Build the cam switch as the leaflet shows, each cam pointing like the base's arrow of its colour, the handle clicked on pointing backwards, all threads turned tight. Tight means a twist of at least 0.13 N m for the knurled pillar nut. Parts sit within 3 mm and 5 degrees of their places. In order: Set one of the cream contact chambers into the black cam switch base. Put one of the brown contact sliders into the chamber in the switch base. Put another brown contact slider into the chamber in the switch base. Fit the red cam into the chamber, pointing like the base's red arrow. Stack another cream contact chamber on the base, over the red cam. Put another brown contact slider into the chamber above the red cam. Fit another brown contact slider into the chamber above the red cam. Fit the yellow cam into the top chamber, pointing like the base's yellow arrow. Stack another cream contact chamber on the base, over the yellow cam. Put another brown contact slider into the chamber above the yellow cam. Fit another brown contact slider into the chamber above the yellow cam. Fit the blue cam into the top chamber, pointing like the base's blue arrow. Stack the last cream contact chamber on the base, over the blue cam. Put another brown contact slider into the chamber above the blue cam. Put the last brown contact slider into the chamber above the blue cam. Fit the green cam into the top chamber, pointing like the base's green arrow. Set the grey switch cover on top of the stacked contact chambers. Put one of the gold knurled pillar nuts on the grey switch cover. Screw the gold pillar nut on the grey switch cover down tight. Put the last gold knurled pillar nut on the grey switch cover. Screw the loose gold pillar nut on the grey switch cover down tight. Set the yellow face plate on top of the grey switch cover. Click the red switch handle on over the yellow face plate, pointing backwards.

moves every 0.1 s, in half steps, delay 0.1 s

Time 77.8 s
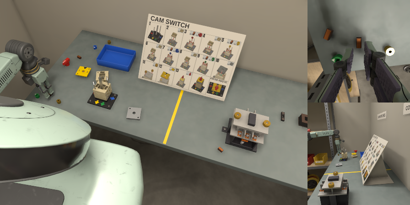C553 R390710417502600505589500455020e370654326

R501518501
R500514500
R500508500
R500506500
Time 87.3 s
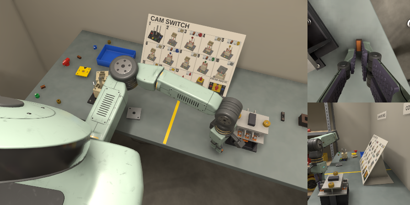C553 R573714356511599503425511434010e484651391

hold
R487474509
R468448518500502500500
R437436535500506500500
R410444549499510501500
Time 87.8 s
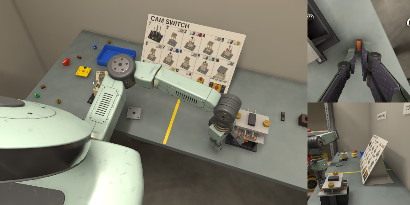C553 R570709358511599503425511435010e480649392

R392452560499518501500e380500516
R388456561497524503500
R388460561498528504500
R386460562498530504500
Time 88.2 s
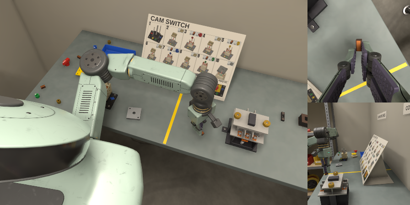C553 R550698369511599501418510444010e457647394

R388460561498532504500
R386460562498532504500
R388460564500532506500e400492469
R388460564500532506500e403476458
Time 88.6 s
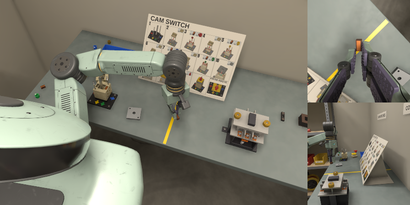C553 R527690381510600498408508463010e434650392

R386458562500532506500e408462449
R386458562498532504500e416472449
R388460561498532504500e428468447
R386460562500532506500e435474448
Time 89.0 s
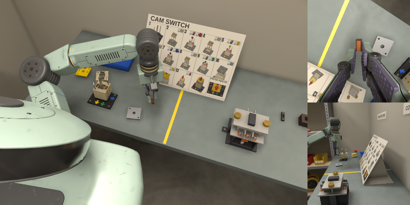C553 R504681394507600496401506484010e415645382

R385458566500532506500e443466446
R383458568500532506500e454480455
R385460566501532504500e461474454
R386462568501530504500e469478460
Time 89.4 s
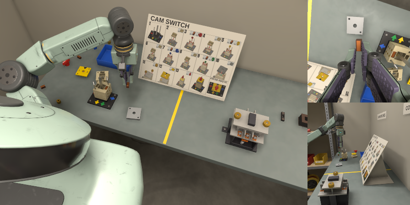C553 R481673407503600494400503507010e402639372

R385468566501528504500e476488470
R389488562501524504500e478502479
R408534553503518503500e472506474
R437580535503510503500e470520479
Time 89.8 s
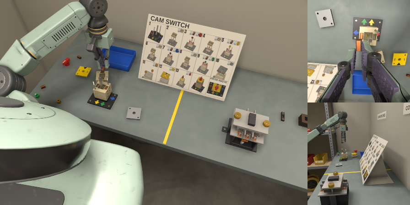C553 R457667420500600494404501527010e396637365

R468602518
R490600504
R502586496
R505570493500500500500
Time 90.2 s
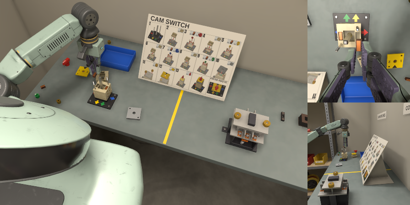C553 R449684425499600495405500531010e391644363

R504540496
R501514499
hold
hold
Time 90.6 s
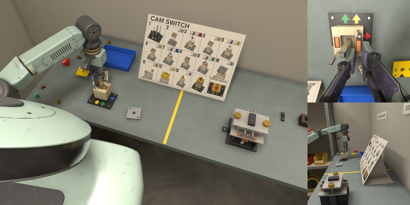C553 R449694424498600495405500531010e389649363

hold
R501504499
R501510499500498500500
R499512499
R500512500
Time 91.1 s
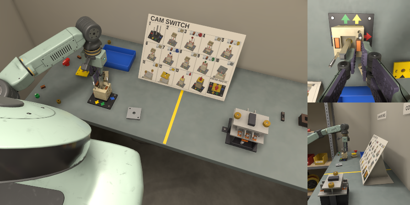C553 R450695424499600495405500530010e389649363

R500510500
R500510500
hold
hold
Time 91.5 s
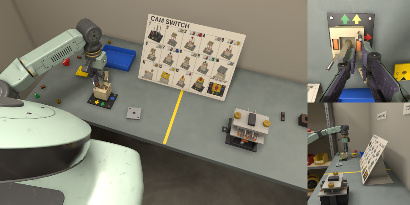C553 R450697424498600495405500530010e389650362

hold
R500500500500500500505
hold
hold
hold
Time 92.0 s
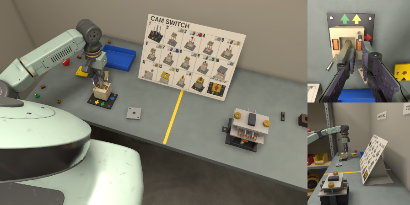C553 R450697424499600495405500530014e389650362

R500494500
R500474500
R500450500
R500434500
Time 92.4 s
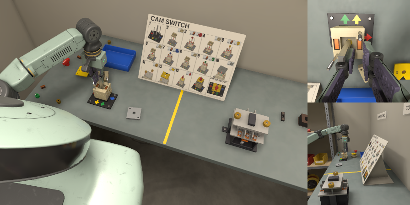C553 R449695424498600495405500530015e389649362

R500428500
R500426500504500499500
R501428501507500499500
R500440500506500497500
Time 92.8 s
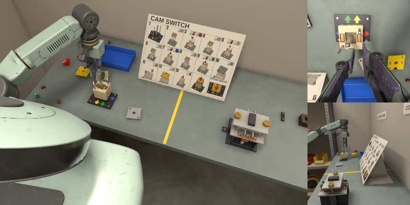C553 R449681424499600496405500530015e391643362

R500456500504500499500
R500478500
hold
hold
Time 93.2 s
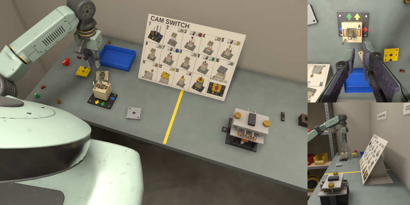C553 R449671424500600500405500530015e392638361

hold
B501501498
B508507491
B519516479
B530525468
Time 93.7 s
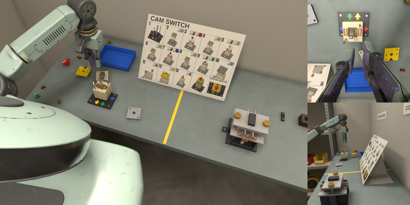C553 R451671424500600500405500531015e392638362

B537531461
B538532459
B535528462
R500500500 B526521471
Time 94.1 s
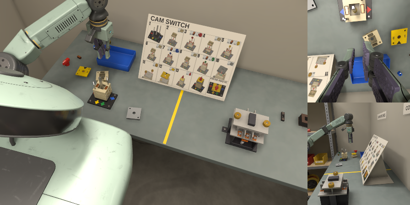C553 R459671439500600500409500541015e395638383

B514512485
R500496497501500499500
hold
hold
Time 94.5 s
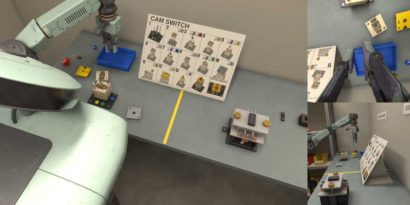C553 R465671447500600499411500546015e397638394

hold
hold
hold
R498502504500500500515
